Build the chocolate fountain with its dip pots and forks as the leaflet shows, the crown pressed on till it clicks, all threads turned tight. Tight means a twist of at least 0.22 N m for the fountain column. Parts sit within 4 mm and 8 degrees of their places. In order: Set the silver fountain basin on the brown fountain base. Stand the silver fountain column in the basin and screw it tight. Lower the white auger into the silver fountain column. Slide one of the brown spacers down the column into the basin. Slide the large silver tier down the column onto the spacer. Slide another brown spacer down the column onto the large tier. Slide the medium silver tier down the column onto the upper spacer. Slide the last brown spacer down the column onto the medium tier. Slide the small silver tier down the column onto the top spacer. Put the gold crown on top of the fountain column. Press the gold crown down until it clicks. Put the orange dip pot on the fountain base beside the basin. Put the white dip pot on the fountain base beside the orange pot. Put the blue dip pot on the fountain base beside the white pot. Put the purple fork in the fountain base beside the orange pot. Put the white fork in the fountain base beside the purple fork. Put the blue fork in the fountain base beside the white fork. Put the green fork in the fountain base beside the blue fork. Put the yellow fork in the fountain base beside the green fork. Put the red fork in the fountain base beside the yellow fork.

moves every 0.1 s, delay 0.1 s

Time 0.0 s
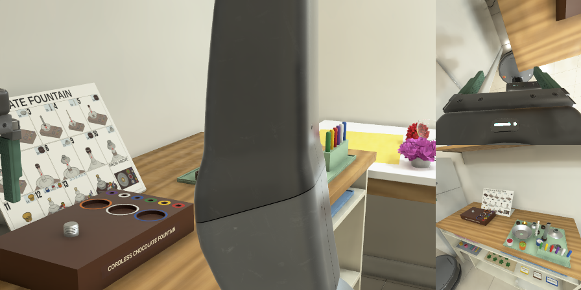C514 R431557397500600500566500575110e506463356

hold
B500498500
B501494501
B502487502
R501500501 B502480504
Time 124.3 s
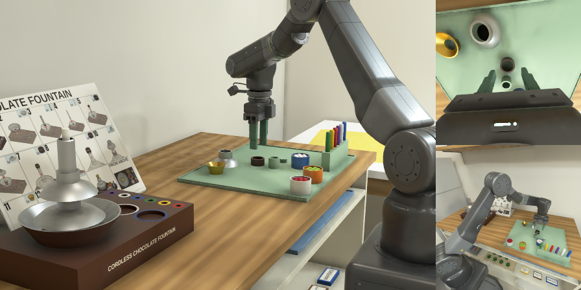C514 R530601654500600500547500588056e557498576

hold
R500499498
R500499497
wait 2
R500498499
hold
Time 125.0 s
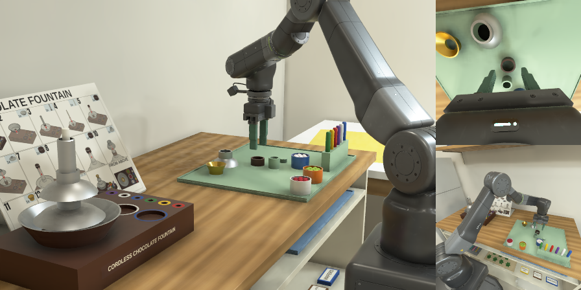C514 R530601653500600500547500588056e557498576

R500501499
R500507499
R500515499
R500521498
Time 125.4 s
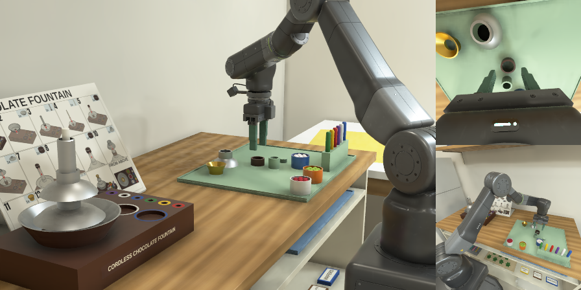C514 R530601653500600500547500588056e556499576

R500522498
R500516499
R501509499
R501503499
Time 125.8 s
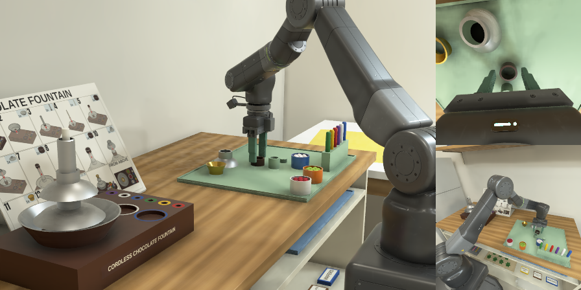C514 R530611653500600500547500588056e555502579

hold
R500499499500500500478
hold
hold
hold
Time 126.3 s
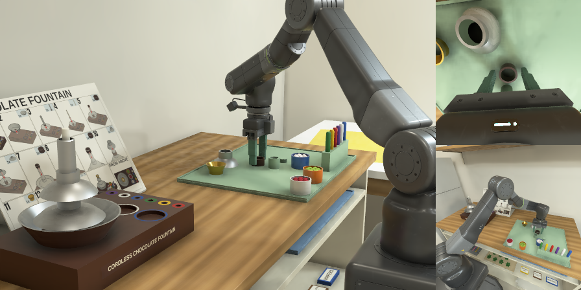C514 R530612653500600500547500588056e555503580

hold
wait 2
R501499498500500500494
hold
R500499499
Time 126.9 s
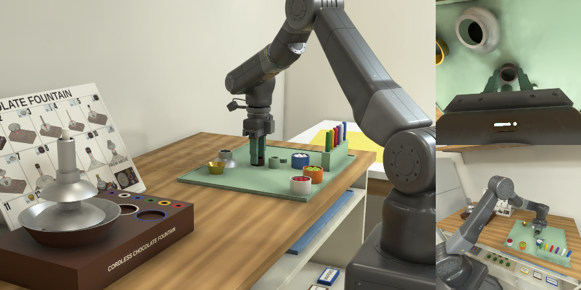C514 R530612653500600500547500588039e555503579

hold
R500498499
R500491498
R499481495
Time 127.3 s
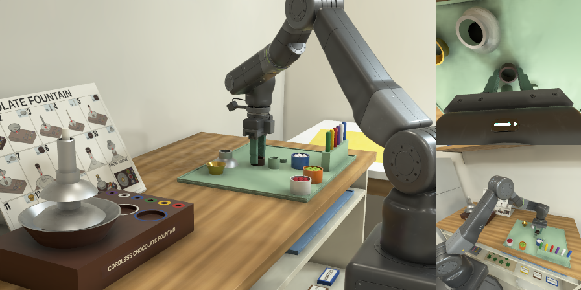C514 R530612653500600500547500588039e555503580

R492470483
R483464468
R477463456
R474467449
